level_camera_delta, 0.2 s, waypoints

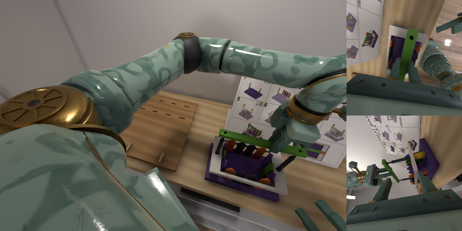R 349 441 86, -30 0 95, 0 100 -1, 70. L 280 357 226, -1 100 0, -31 0 -95, 21. Base. Head 54 47. Camera 1371, 0 73 69, 100 0 0

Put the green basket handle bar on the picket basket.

R500500500 L499514500500500500479 B500500500
